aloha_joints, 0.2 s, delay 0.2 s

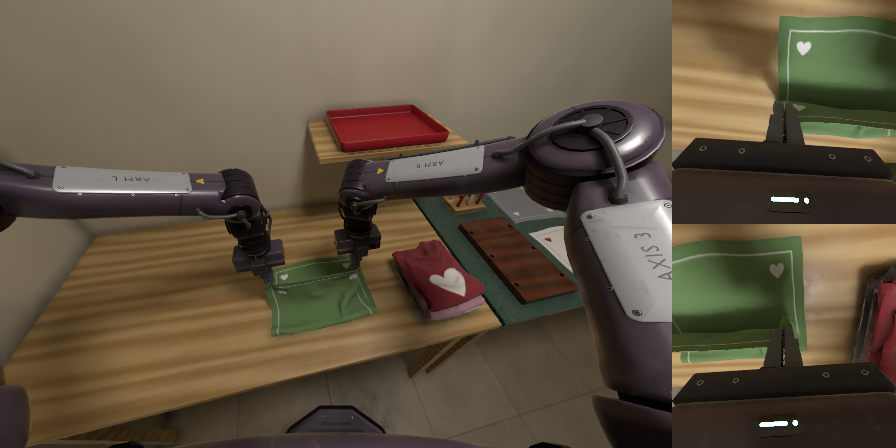R joints 110 11 -125 86 -61 23 -27, 506 -53 114, -5 -1 -100, 21 -98 0, 2. L joints 113 38 -125 107 -65 13 -12, 455 182 114, -4 -1 -100, 21 -98 0, 1. Torso joints 729. Base. Head 0 45. Camera 138 1 642, 70 0 -71, 0 -100 0
[1.964, 0.656, -2.189, 1.865, -1.139, 0.231, -0.203, 0.01, 1.917, 0.188, -2.180, 1.509, -1.071, 0.408, -0.472, 0.02, 0.729, 0.000, 0.000, 0.000, 0.001, 0.787]

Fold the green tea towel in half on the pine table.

[1.884, 0.613, -2.217, 1.750, -1.078, 0.184, -0.258, 0.00, 1.837, 0.129, -2.218, 1.375, -1.020, 0.380, -0.516, 0.00, 0.729, 0.000, 0.000, 0.000, 0.000, 0.787]
